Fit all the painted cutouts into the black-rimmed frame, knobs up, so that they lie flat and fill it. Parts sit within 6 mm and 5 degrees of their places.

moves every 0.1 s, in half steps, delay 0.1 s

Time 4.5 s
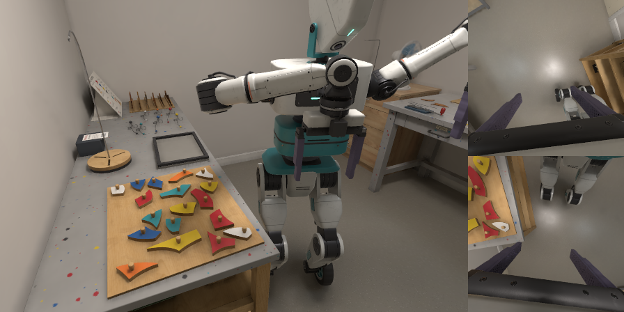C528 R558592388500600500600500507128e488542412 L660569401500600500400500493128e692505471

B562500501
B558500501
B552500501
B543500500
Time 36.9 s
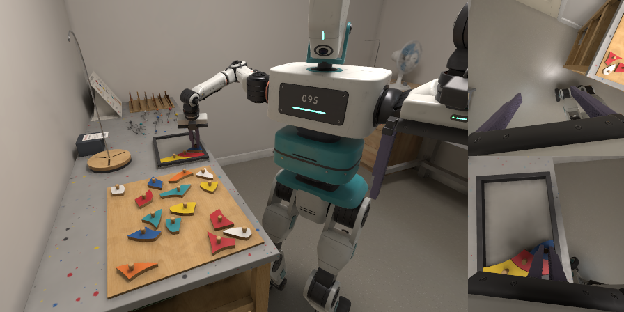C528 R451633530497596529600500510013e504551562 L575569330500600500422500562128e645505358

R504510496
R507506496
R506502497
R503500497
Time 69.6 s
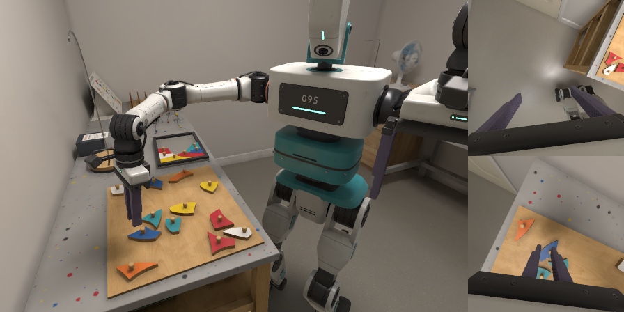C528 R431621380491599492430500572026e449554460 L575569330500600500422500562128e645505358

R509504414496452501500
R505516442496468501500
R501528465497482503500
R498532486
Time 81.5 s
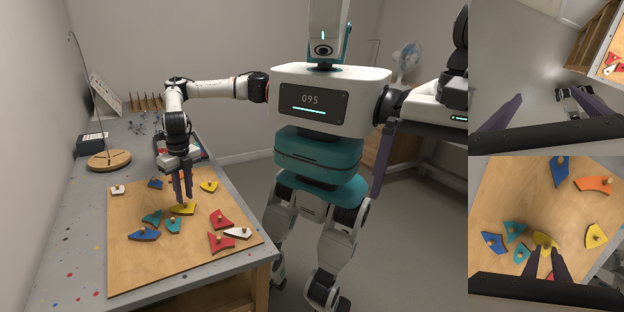C528 R458630420500600500571500570027e445557494 L575569330500600500422500562128e645505358

R499520501
R499528501
R500528500
R500522500
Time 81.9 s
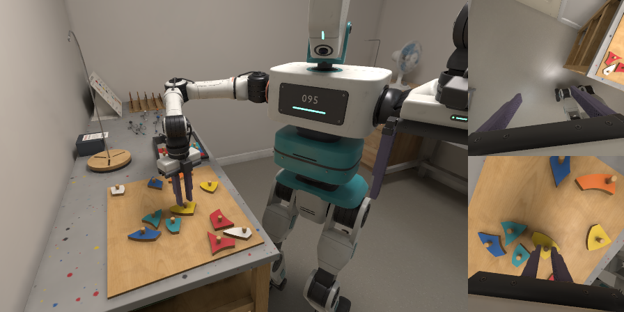C528 R457634421500600500571500570027e445558494 L575569330500600500422500562128e645505358

R500512500
hold
hold
R500500500499500499474
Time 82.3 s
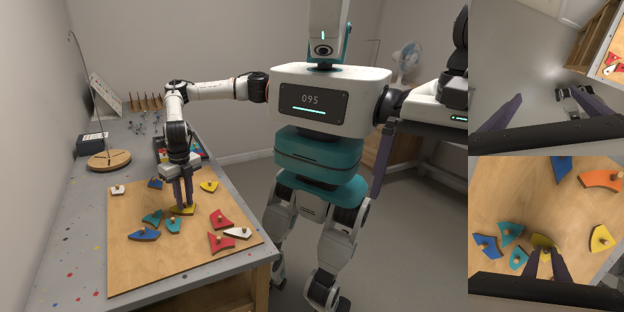C528 R457637421500600500571500571027e445559494 L575569330500600500422500562128e645505358

hold
hold
hold
hold
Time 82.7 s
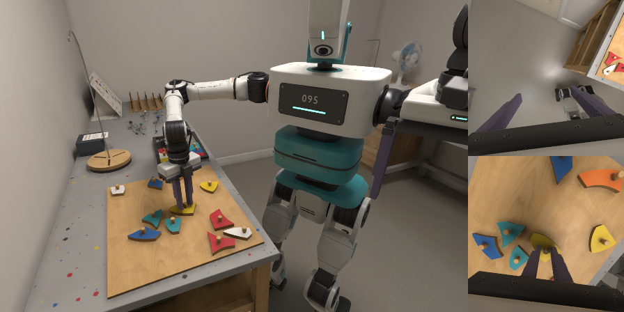C528 R457637421500600499571500570027e445559495 L575569330500600500422500562128e645505358

hold
hold
hold
R500486500
R500470500
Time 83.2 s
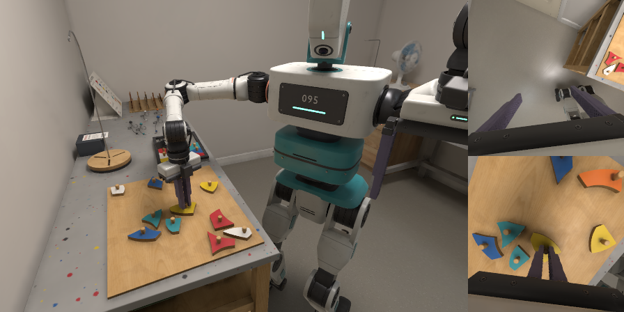C528 R457637421500600500571500570013e445559495 L575569330500600500422500562128e645505358

R498450504e500478503
R497436511501496501500e499470511
R488438529500484500500
R481452554501472499500
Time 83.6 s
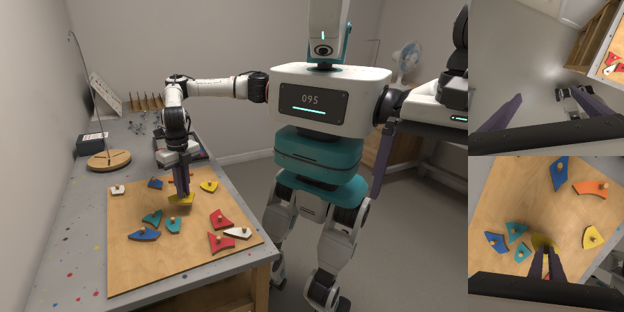C528 R457625422499600499569501573013e445555496 L575569330500600500422500562128e645505358

R471472585501460499500
R463488608500448500500
R459498622500440500500
R459500625503436500500
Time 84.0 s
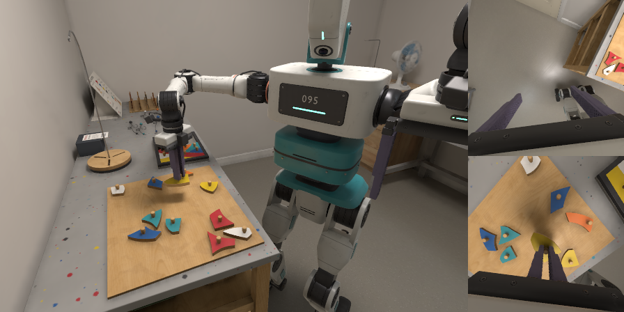C528 R450620442500600499541501591013e450553515 L575569330500600500422500562128e645505358

R460500627503434500500
R462500628501434501500
R463500630501436501500
R463500630501436501500e581506575
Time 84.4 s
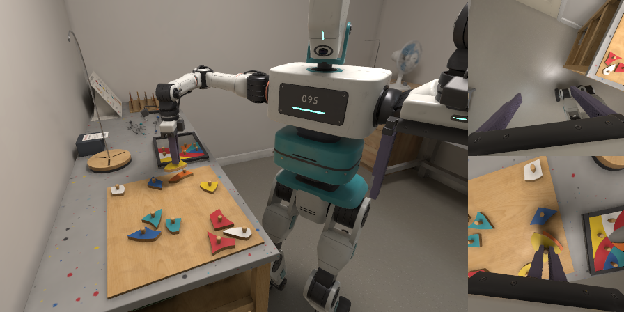C528 R441620470500600499494501600013e464553539 L575569330500600500422500562128e645505358

R463500630503434500500e579510561 Le500504500
R466500630501434499500e575506551
R467500631501436499500e570500542
R469500630501436501500e561502532
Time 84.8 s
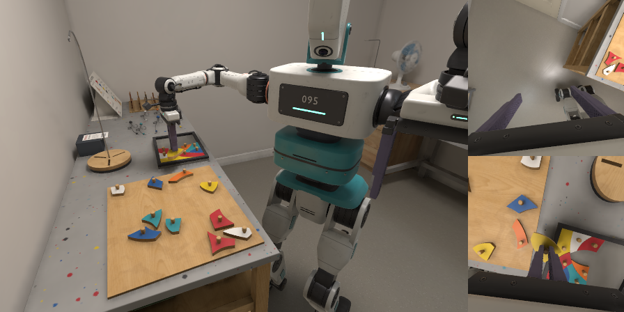C528 R433620498501600499448501586013e482554553 L575569330500600500422500562128e645506358

R470500623501438501500e551502524
R475502611501444501500e540498518
R481512590501454501500e529500512
R485522567503464500500
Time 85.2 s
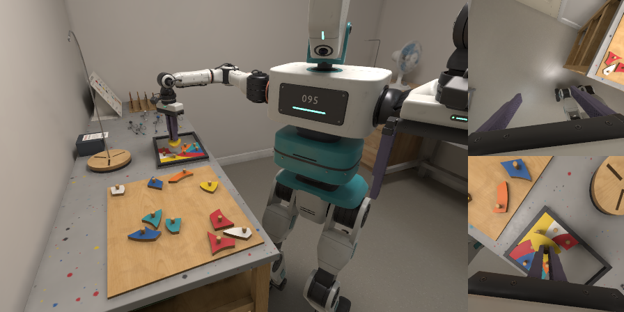C528 R428620524500600499417501556013e493555559 L575569330500600500422500562128e645506358

R489526542503478500500
R495526521501490501500
R500520508
R500512503500498500500
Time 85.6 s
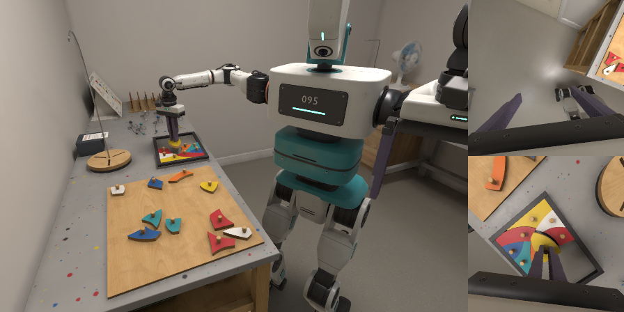C528 R426626532500600500410500544013e495555560 L575569330500600500422500562128e645506358

hold
hold
hold
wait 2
R499508499500502500500
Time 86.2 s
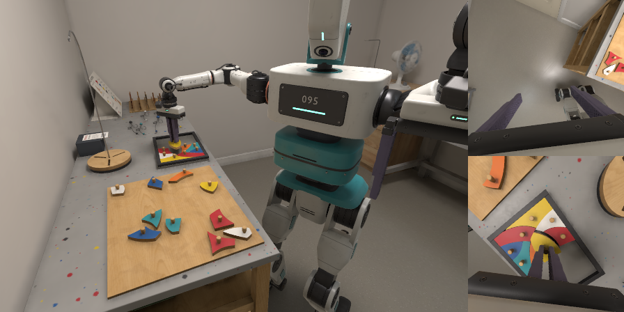C528 R426627532500600500410500543013e495555560 L575569330500600500422500562128e645506358

R499514499
R499520501
R499522501
R500522500
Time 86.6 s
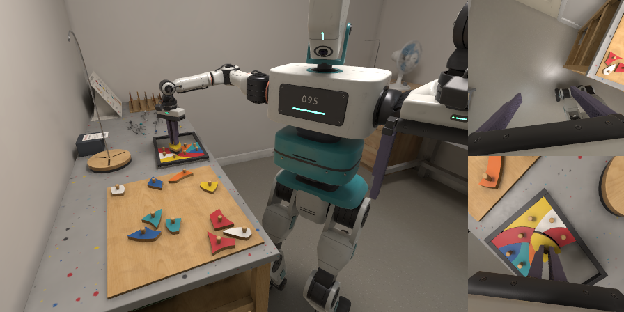C528 R425630532500600500410500544013e495555559 L575569330500600500422500562128e645506358

R500520500e499510499
R501518499
R501516499
R501512499
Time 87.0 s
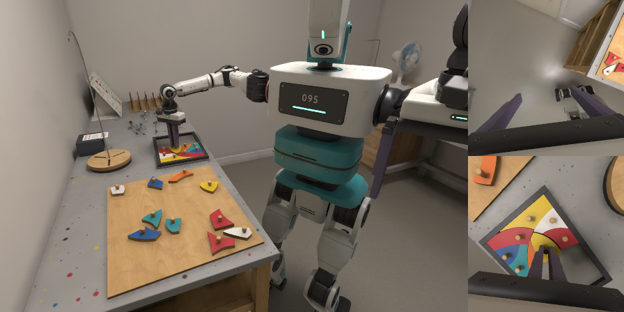C528 R426634532500600500410500544013e495556559 L575569330500600500422500562128e645505358

R502506496
hold
R501500499
R501500499
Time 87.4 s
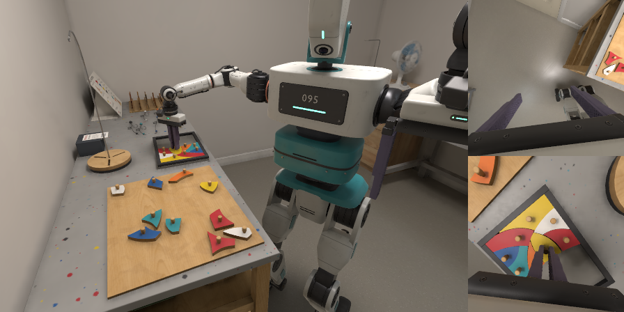C528 R426636531500600500410500544013e495556559 L575569330500600500422500562128e645505357

hold
hold
R501500499500500500513
hold
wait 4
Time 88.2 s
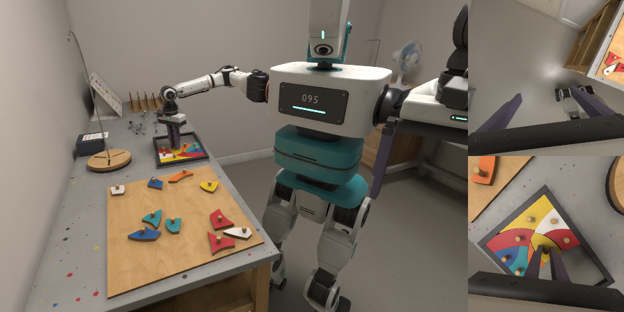C528 R426636531500600500410500544026e495556559 L575569330500600500422500562128e645505358

hold
hold
R500486500
R499468499
R500448492500502500500
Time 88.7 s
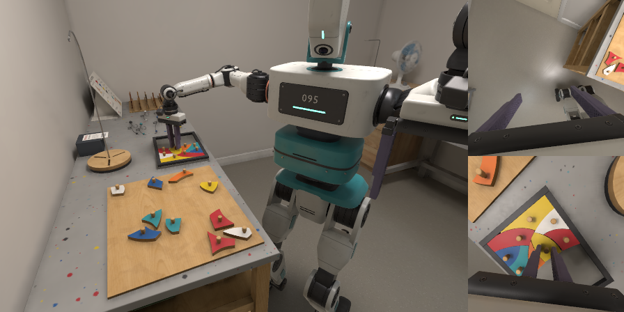C528 R426634531500600500410500544026e495556559 L575569330500600500422500562128e645505358

R498438480500506500500e497494500
R497448452497516500500e483502493
R492464419496526501500e467504487
R488482387496534504500e452500479
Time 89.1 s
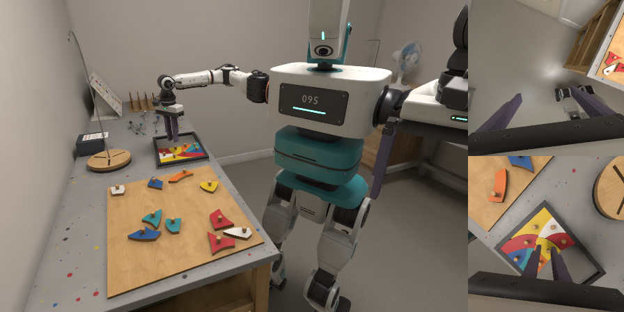C528 R425622523499600499414500552026e494555559 L575569330500600500422500562128e645506358

R486496367494542505500e443502473
R485500358493546507500e431500462
R486500355493546507500e423494453
R488500358493546507500e424496442
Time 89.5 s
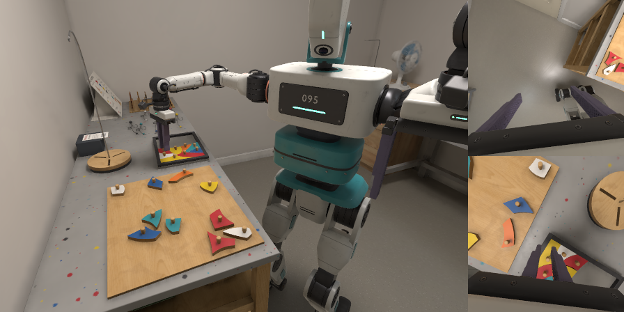C528 R422621495494600496435499576026e481555553 L575569330500600500422500562128e645505358

R488500363493546507500
R488500382495540507500
R491504406497532505500
R492514434496522504500
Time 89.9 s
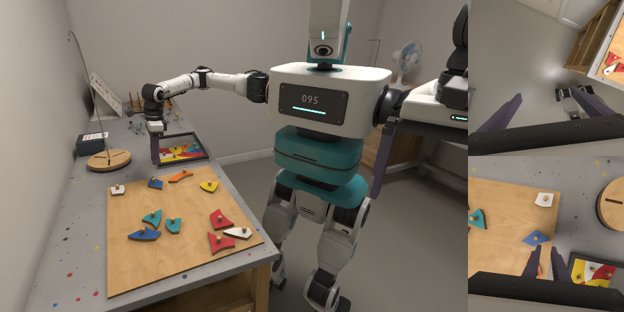C528 R420621467488599496461499592026e464554539 L575569330500600500422500562128e645505358

R497526460497512503500
R498532483499506501500
R499530496
R500524500
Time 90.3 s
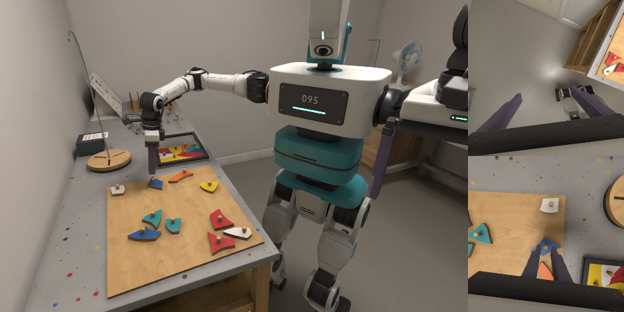C528 R419627460486599496469500595026e459554531 L575569330500600500422500562128e645505358

R500514500
R500506500
hold
hold
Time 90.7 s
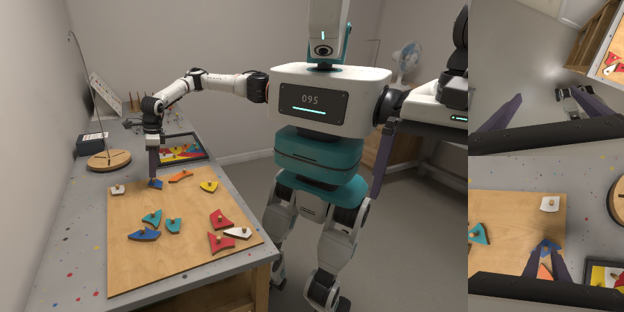C528 R419629460486599495469500595026e458554531 L575569330500600500422500562128e645505358

R500512500
R500522500
R499528501
R499528501
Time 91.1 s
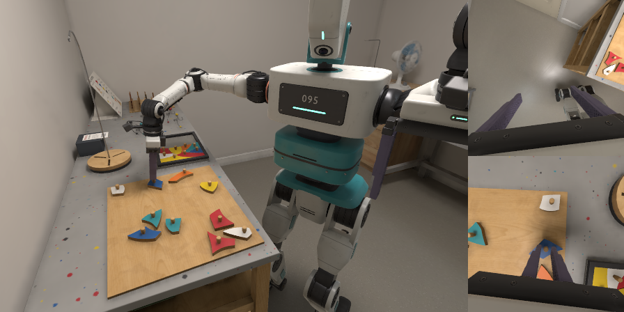C528 R419632460486599495469500595026e458554531 L575569330500600500422500562128e645505358

R500522500
R500512500
R500504500
hold
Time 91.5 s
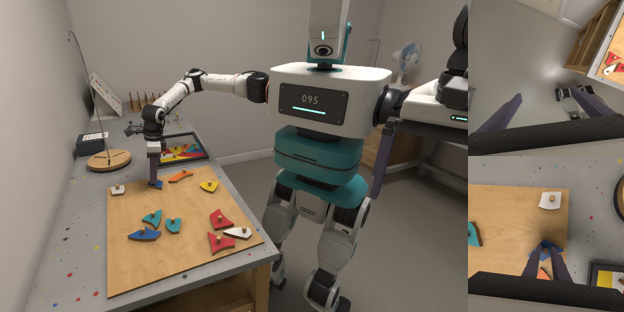C528 R419636460486599495469500595026e458555531 L575569330500600500422500562128e645505358

R500500500500500500474
hold
hold
hold
hold
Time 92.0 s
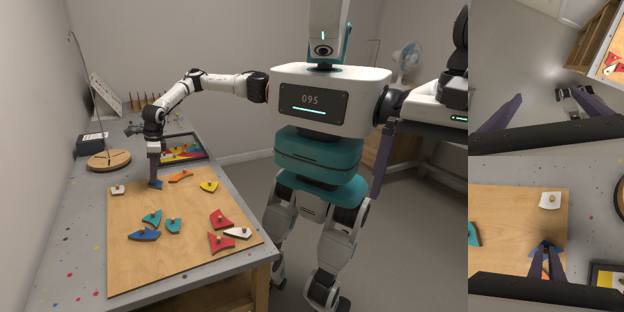C528 R419636460486599495469500595013e458555531 L575569330500600500422500562128e645505358

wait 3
R500486500
R500470500
R499450501500498500500
R497436508500494500500
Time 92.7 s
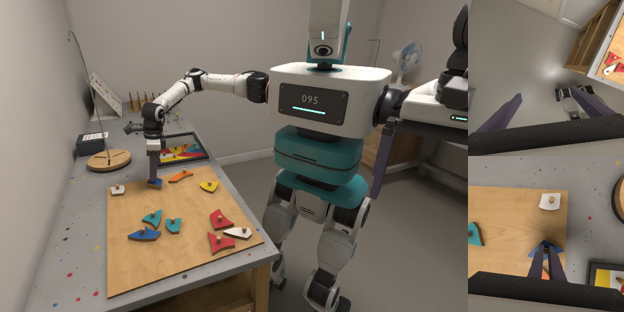C528 R419633460486599495469500595012e458554531 L575569330500600500422500562128e645505358

R491440526500482500500
R486452550500468500500
R480472577500452500500
R479488599500438500500e553508557
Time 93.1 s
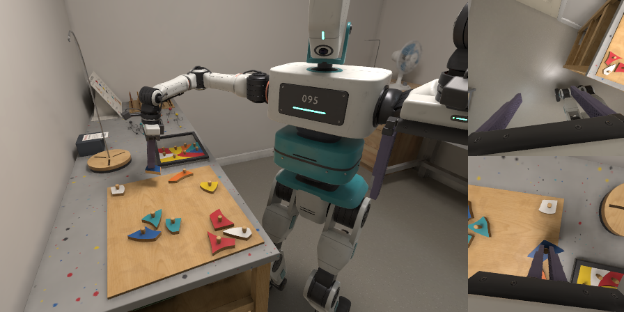C528 R417621465486599493456500590012e462553536 L575569330500600500422500562128e645505358

R482496615500428500500e561512556 Le500506500
R490498621503424500500e560508549
R500500623503424500500e556506541
R507502622501424501500e553510536
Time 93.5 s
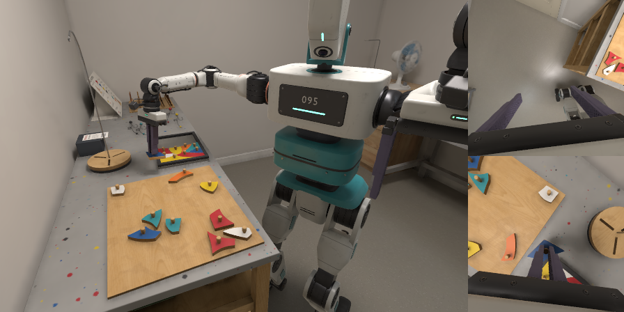C528 R414619489492599487418500557012e475555548 L575569330500600500422500562128e645506358

R517500621500422500500
R527500621501422499500
R537500620503422500500e548502524
R544500616501422501500e550502523
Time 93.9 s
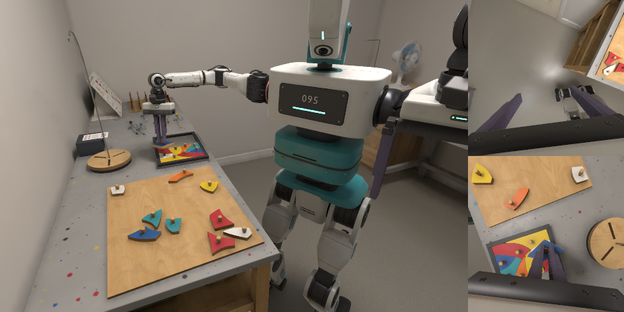C528 R417619516500599484400500504012e487556556 L575569330500600500422500562128e645506357

R552500612501424501500e547502520
R559500608501424499500e547502517
R562500597501428499500
R562504584501434499500
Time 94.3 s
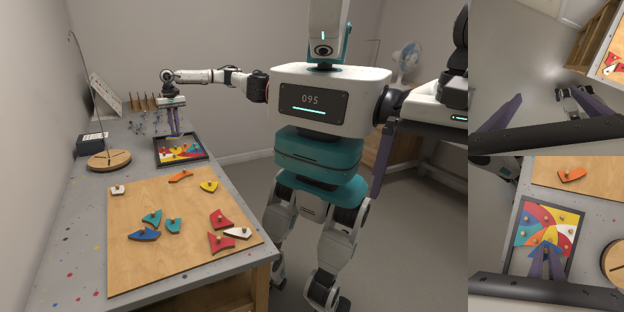C528 R428619540507599486414499449012e498557560 L575569330500600500422500562128e645506357

R553512565503446500500
R543522548503460500500e534502508
R527528527501476499500e520508504
R513526512500488500500e510508502
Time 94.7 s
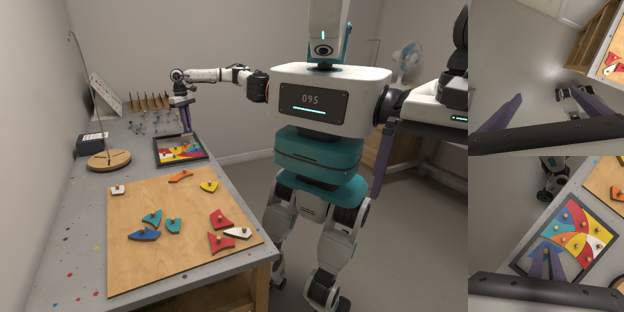C528 R440622555512599491441500419012e507556563 L575569330500600500422500562128e645506357

R505518506e503510500
R501512501e503506500
R500506500500500500500
hold
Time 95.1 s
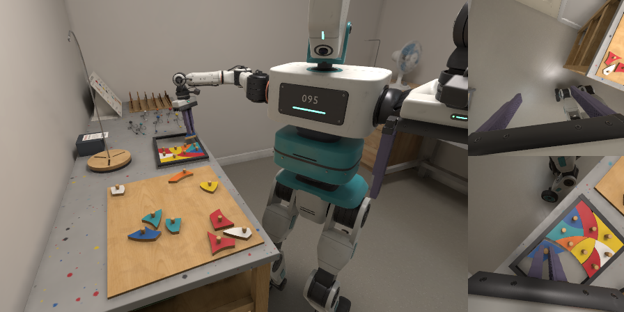C528 R442626557512599492446500416012e509558563 L575569330500600500422500562128e645506357

hold
hold
hold
R497508500
R496514498500498500500
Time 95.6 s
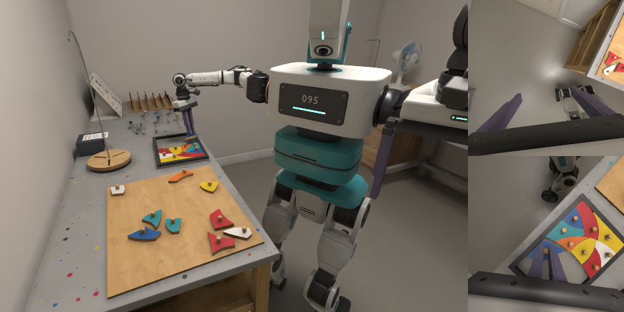C528 R442626557512599492446500416012e509558563 L575569330500600500422500562128e645506357

R496520498
R497522500500498500500
R500524500
R500522500
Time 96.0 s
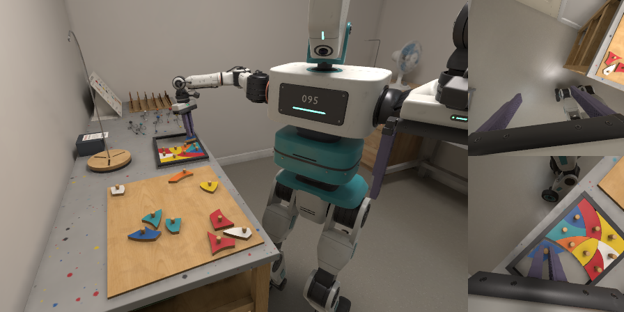C528 R441630557513599492447500415012e508559563 L575569330500600500422500562128e645506357

R500518500
R501514499
R504510496
R507506493
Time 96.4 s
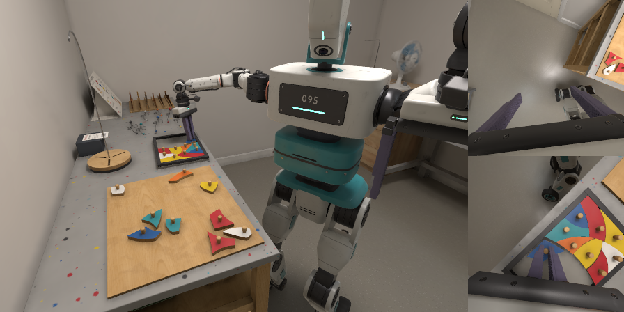C528 R441635557513599492447500415012e507560563 L575569330500600500422500562128e645506357

R506502495
R506500497
hold
hold
